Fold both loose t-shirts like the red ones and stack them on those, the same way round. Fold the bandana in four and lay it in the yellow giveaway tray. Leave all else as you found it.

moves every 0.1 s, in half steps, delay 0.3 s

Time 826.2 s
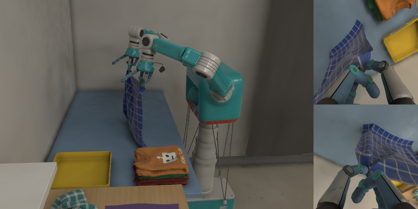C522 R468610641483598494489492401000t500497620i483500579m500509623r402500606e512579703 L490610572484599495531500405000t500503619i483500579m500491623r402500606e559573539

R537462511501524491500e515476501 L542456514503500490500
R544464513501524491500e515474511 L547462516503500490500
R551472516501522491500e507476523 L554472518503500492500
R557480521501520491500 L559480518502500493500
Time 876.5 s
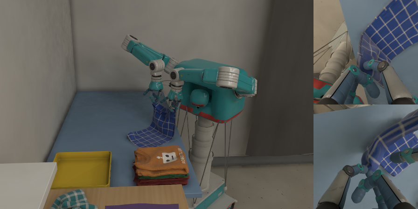C522 R508656635500600500427500431000t500496621i483500579m500509623r402500606e465583690 L534658606495600505427500432000t500503620i483500579m500490624r402500606e587591554

hold
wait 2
R491498493499502503500 L492498490497502503500
R480500482497504503500 L482500481496504506500
R473504476494506507500 L477504475496506506500
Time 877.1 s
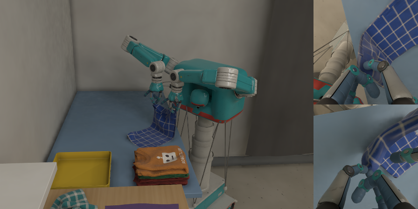C522 R508657636500600500427500432000t500496621i483500579m500509623r402500606e464583690 L534658607496600505427501431000t500503620i483500579m500490624r402500606e586591554

R470506473495506508500 L471506470495506508500e499506498
R467508470493506509500 L468508467493506509500e498502501
R464512467491506510500 L467510464491506510500
R460516464489504511500 L464512463489504511500
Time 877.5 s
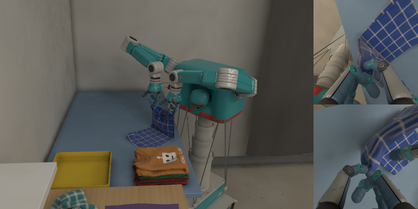C522 R504658632498600498425497434000t500496621i483500579m500509623r402500606e464583689 L530659603493600503425497433000t500503620i483500579m500490624r402500606e586592554

R461520461490502513500 L461518461490502513500
R461526461490500513500e501510480 L461524461488500513500
R463530461488500513500 L463530461487498511500
R464534463488500513500 L464532463487498511500
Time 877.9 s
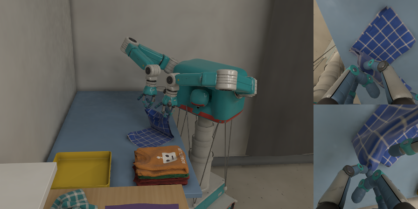C522 R496661625490599492423487437000t500496621i483500579m500509623r402500606e464586687 L523661595486599498424488437000t500503620i483500579m500490624r402500606e586593553

R467538466490500513500 L467536466488500513500
R471538469490500513500 L471536469488500513500
R475536473488500513500 L475536473488500513500
R479534478489500511500 L479534478490500513500e489516504
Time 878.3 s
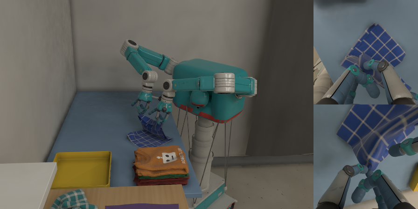C522 R486669615480597484425474439000t500496621i483500579m500509623r402500606e463590681 L513669585476596488426474438000t500503620i483500579m500490623r402500606e583599553

R482532481491500510500 L484532481491500510500
R487528484493500509500 L487528484493500509500
R491524488494500507500 L489524489495500508500
R495512493495500504500 L494512496
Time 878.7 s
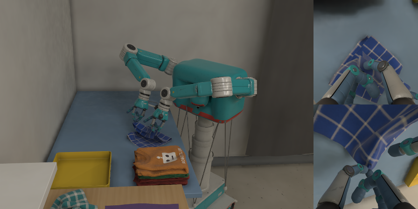C522 R480677609471593477428463441000t500496621i483500579m500509623r402500606e463596677 L507677579468593480429463441000t500503620i483500579m500490623r402500606e581603554

R497502499
L503496501498500501500
hold
hold
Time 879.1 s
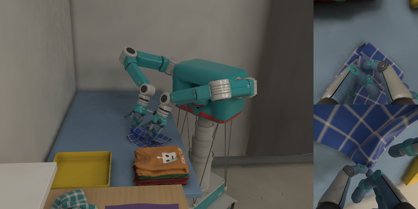C522 R478682606468591473430458443000t500496621i483500579m500509623r402500606e463598675 L505682577464590478430458442000t500503620i483500579m500490623r402500606e580605554

R500502500498500505500 L497502497495498504500
R497506499494500511500e502502493 L491508493493498509500
R496510500489500515500 L488512492490500513500
R497510497487500516500 L488514492489500515500
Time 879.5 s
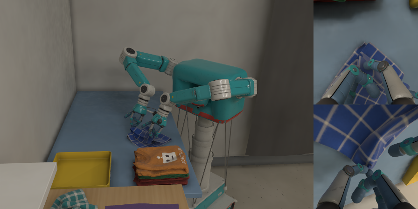C522 R478682606467591473430458443000t500496621i483500579m500509623r402500606e463599675 L505682577463590477431457442000t500503620i483500579m500490623r402500606e580605554

R495512498488500513500 L489514494489500515500
R497508499489500511500 L492510495490500513500
R500502500494500507500 L497504497
hold
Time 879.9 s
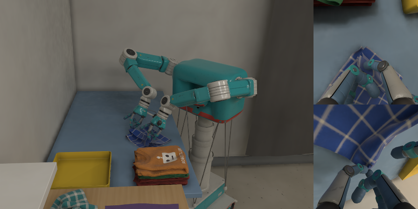C522 R477684606459585467434447446000t500496621i483500579m500509623r402500606e463601674 L502684575456585471435447445000t500503620i483500579m500490623r402500606e579607554

hold
hold
hold
hold
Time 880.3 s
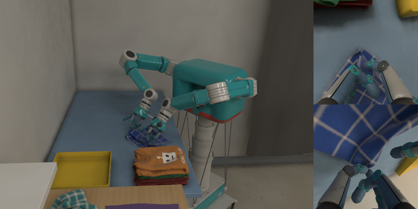C522 R476686605454581463437441449000t500496621i483500579m500509623r402500606e463603673 L501686574452581467438442447000t500503620i483500579m500490623r402500606e579609555

hold
R501498502 Lt500512502m500493500
hold
Lt500512502m500493500
Lt500512500m500493499
Lt500508500m500492500
Lt500503498m500492500
Lm500494501
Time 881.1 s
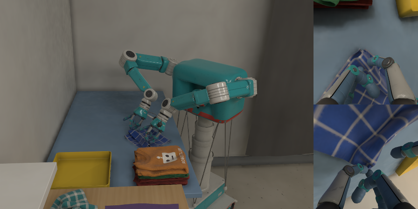C522 R476686605454581463437441449000t500496621i483500579m500509623r402500606e463603673 L501686574452581467438442447016t500514622i483500579m500485623r402500606e579609555

hold
Lt500502501
Lt500505503
Lt500504503
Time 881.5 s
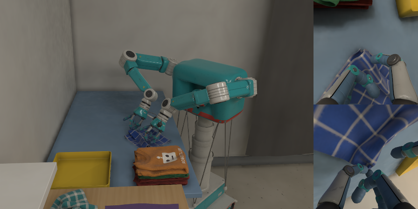C522 R476686605454581463437441449000t500496621i483500579m500509623r402500606e463603673 L501686574452581467438442447031t500520620i483500579m500476623r402500606e579609555

hold
Rt500496500m500506500
Rt500488502m500507500
Rt500488502m500507500
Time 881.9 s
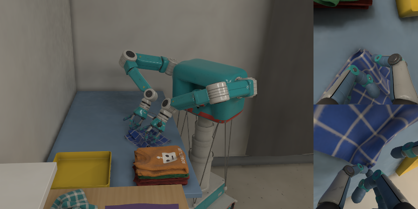C522 R476686605454581463437441449000t500496621i483500579m500509623r402500606e463603673 L501686574452581467438442447036t500525623i483500579m500476623r402500606e579609555

Rt500488501m500507500
Rt500489500m500508500
Rt500494499m500509501
Rt500499498m500508501
Rm500505501
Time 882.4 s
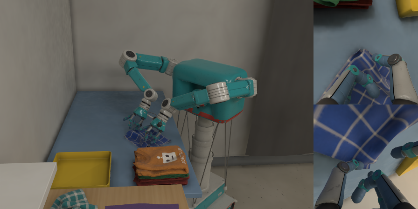C522 R476686605454581463437441449020t500482622i483500579m500516622r402500606e463603673 L501686574452581467438442447036t500525623i483500579m500476623r402500606e579609555

hold
Rt500498501
Rt500495503
hold
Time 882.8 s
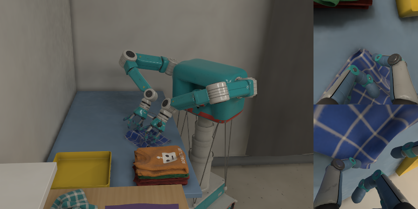C522 R476686605454581463437441449031t500480621i483500579m500524623r402500606e463603673 L501686574452581467438442447036t500525623i483500579m500476623r402500606e579609555

hold
hold
R507478506503500497500e505478502 L507478506502500495500
R513460510508500493500 L511460511505498492500
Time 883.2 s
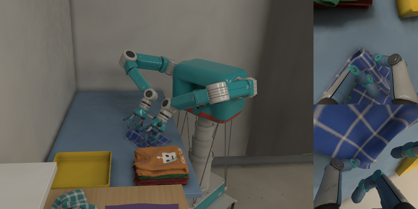C522 R476686605454581463437441449036t500475623i483500579m500525623r402500606e463603673 L501686574452581467438442447036t500525623i483500579m500476623r402500606e579609555

R519450516510500487500 L517450515506498489500
R523454521511500485500 L522454519509500484500
R526466522513498484500 L527464526514500480500
R529480525516498481500 L531476529515500479500
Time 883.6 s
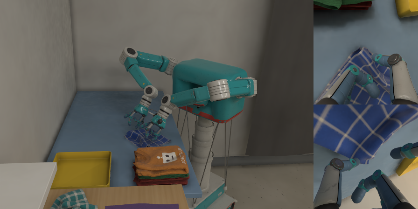C522 R478679607459585467434447446036t500475623i483500579m500525623r402500606e464596675 L503680576456585469436447445036t500525623i483500579m500476623r402500606e580604555

R531486529519500478500 L534486532517498476500
R531488531521500477500 L535488536518498474500
R533490530521498477500 L537488539518498476500e498492505
R531492529519498478500 L539490539518498476500
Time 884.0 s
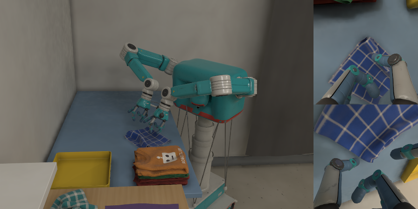C522 R484675612470592475429461441036t500475623i483500579m500525623r402500606e464593678 L509675581468592477429461441036t500525623i483500579m500476623r402500606e581600555

R531492529519498478500e498498507 L536492537517498476500
R528494528518498480500e498498505 L533494534515496479500
R524496523515498483500e497504503 L529496530514496482500
R518498519511498485500e498506501 L522498524511498485500
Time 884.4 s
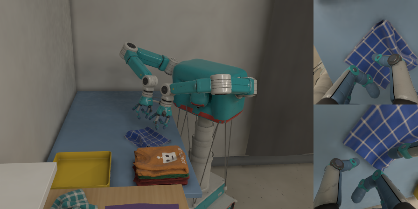C522 R491674618487599489425483436036t500475623i483500579m500525623r402500606e463592681 L517673589487599490425483436036t500525623i483500579m500476623r402500606e581599555

R511498511507498491500e498504501 L514498514507500491500
L507496506
hold
hold
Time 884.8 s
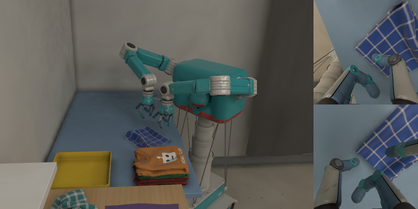C522 R496673623500600499425499434036t500475623i483500579m500525623r402500606e463592681 L523673595500600499425499434036t500525623i483500579m500476623r402500606e580600556

R502510499 L499510498
R502522499 L498522494
R501534497499500503500 L499532492
R500540496 L499536492
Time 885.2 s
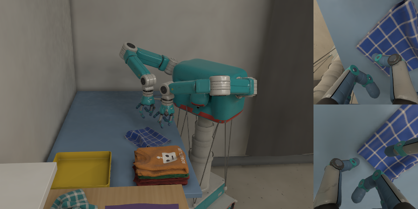C522 R496674623500600500425500434036t500475623i483500579m500525623r402500606e462593681 L523674595500600500425500434036t500525623i483500579m500476623r402500606e580601555

R501546497 L500542494
R502548499498500501500 L499546496
R500546500 L499544498
R501542502 L502540499e496518501
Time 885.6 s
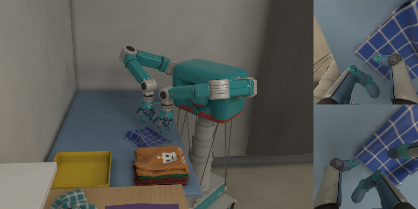C522 R496683622499600500425499434036t500475623i483500579m500525623r402500606e462598678 L523683593500600500425500434036t500525623i483500579m500476623r402500606e579607555

R503534501 L502534499
R503526501 L501526502
R501514502 L501514502
hold
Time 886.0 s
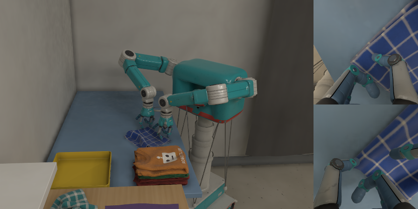C522 R496692622499600499425498434036t500475623i483500579m500525623r402500606e461603676 L523691593500600500425500434036t500525623i483500579m500476623r402500606e578611555

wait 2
R500500500 L503500501
R500502500 L503502501
hold
L501502502500500500500
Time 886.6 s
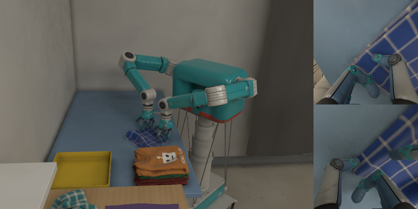C522 R496695622499600499425498434036t500475623i483500579m500525623r402500606e461605675 L522694593500600500425500434036t500524623i483500579m500476623r402500606e577613555

hold
hold
Lt500494500m500506500
hold
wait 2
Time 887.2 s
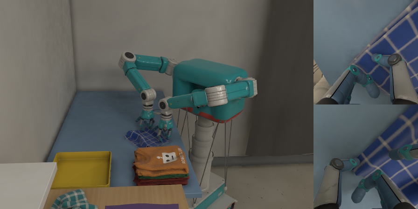C522 R496695622499600499425498434036t500475623i483500579m500525623r402500606e461605675 L522694593499600499425499434036t500524623i483500579m500476623r402500606e577613555

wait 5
Rt500506500m500494500
hold
Rt500505500
hold
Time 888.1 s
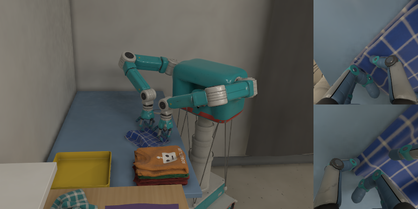C522 R496695622499600499425498434036t500475623i483500579m500525623r402500606e461605675 L522694593499600499425499434026t500519623i483500579m500480623r402500606e577613555

Rm500498500
hold
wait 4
Lt500487499m500509499
hold
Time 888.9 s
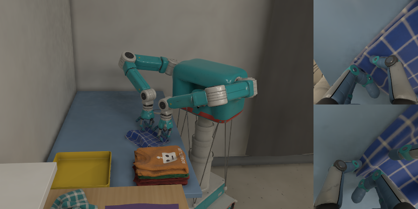C522 R496695622499600499425498434025t500481623i483500579m500519623r402500606e461605675 L522694593499600499425499434026t500519623i483500579m500480623r402500606e577613555

Lt500486498m500509499
Lt500492498m500510497
Lm500511496
Lm500511496
Lt500496498m500511496
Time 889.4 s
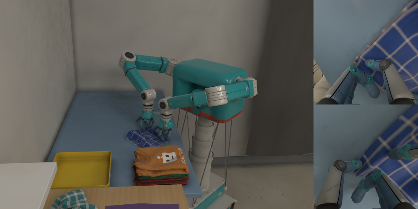C522 R496695622499600499425498434024t500481623i483500579m500519623r402500606e461605675 L522694593500600500425500434007t500506622i483500579m500486623r402500606e577613555

Lt500495496m500512495
Lt500494496
hold
Lt500493495
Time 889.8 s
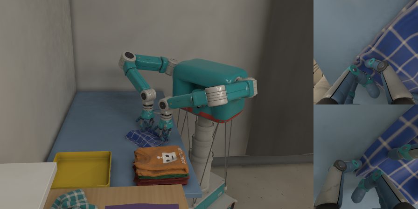C522 R496695622499600499425498434024t500481623i483500579m500519623r402500606e461605675 L522694593500600500425500434005t500506623i483500579m500488624r402500606e577613555

Lt500494496
Rt500509500m500493500
Rt500513499m500491499
Rt500514497m500491498
R501502502t500510497m500489497
Rm500489496
Rm500489496
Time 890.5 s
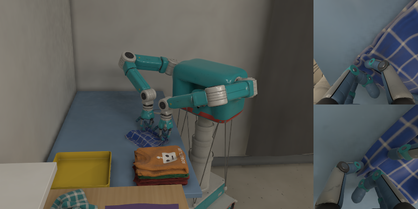C522 R496695622499600499425498434011t500489623i483500579m500514623r402500606e461605675 L522694593500600500425500434003t500506621i483500579m500489623r402500606e577613555

Rt500505498
Rt500506496
hold
Rt500507495
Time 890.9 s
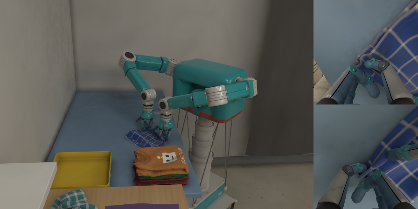C522 R496695622498600499425498434003t500493623i483500579m500510623r402500606e461605675 L522694593500600500425500434003t500506621i483500579m500489623r402500606e577613555

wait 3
R501490502 L502490499
R501478502 L502476499
R500466500t500506497e501478508 L499464498
R497456499e504470509 L497456497
R494454496 L494454496
R493456494 L493456494
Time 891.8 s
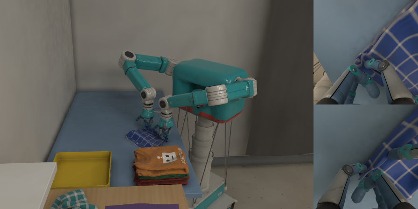C522 R496691622499600499425498434002t500494622i483500579m500509623r402500606e462603676 L522690593500600500425500434001t500505621i483500579m500491623r402500606e578611555

R493462492 L493462492
R493470494 L493470494
R497482497 L497482499
hold
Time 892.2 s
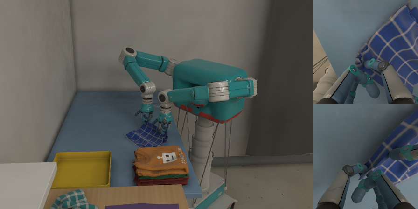C522 R495683621499600499425498434002t500494622i483500579m500510623r402500606e462599677 L521682591500600500425500434001t500505621i483500579m500491623r402500606e579607555

L501498502
hold
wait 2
R501498502
hold
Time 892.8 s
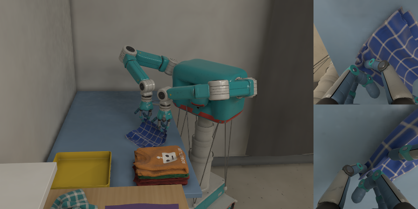C522 R494681620499600499425498434002t500494622i483500579m500510623r402500606e462597678 L520679591500600500425500434001t500505621i483500579m500491623r402500606e579606555

hold
R501498502
R503504503 L503502503
R507514506 L507514506502500499500
R508522510 L509526507503500497500e494512502
R510530509 L512534508503500497500
R509536507 L509536507
R507538506 L507540506502500499500
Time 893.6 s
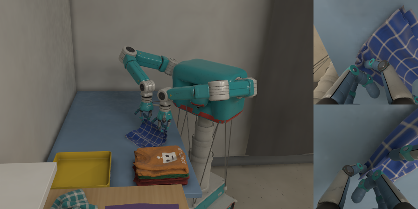C522 R494682621499600499425498434002t500494622i483500579m500510623r402500606e462598678 L521681591500600500425500434001t500505621i483500579m500491623r402500606e579607555

R503534503 L503536503
R501526502 L503530503
R501516502e502506493 L503518501
R501506502 L502508499
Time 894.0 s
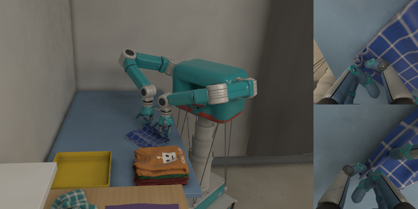C522 R496691622499600499425498434002t500494622i483500579m500510623r402500606e461603676 L522691593502600502425503434001t500505621i483500579m500491623r402500606e578612555

hold
hold
hold
Lt500512502m500493500
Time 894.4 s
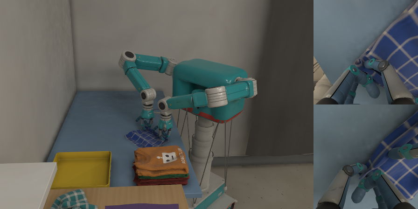C522 R496694622498600499425498434002t500494622i483500579m500510623r402500606e462604675 L523694593502600502425503434001t500505621i483500579m500491623r402500606e578614555

hold
Lt500512501m500493500
Lt500512500m500492500
Lm500491501
L501498502t500505499m500490502
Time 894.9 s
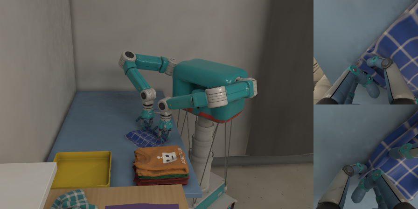C522 R496694622499600499425498434002t500494622i483500579m500510623r402500606e462604675 L523694593502600502425503434013t500514622i483500579m500488621r402500606e578614555

Lt500501499m500489503
hold
Lt500501500
Lt500502501m500497500
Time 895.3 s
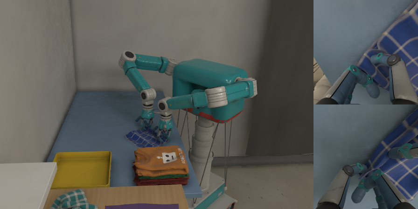C522 R496694622499600499425498434002t500494622i483500579m500510623r402500606e462604675 L523694593502600502425503434029t500521620i483500579m500479622r402500606e578614555

Lt500503502
Lt500505503
hold
hold
hold
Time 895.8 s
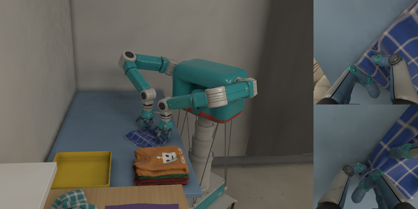C522 R496694622498600499425498434002t500494622i483500579m500510623r402500606e462604675 L523694593502600502425503434036t500523622i483500579m500474623r402500606e578614555

L499494498
L499490496
hold
hold
hold
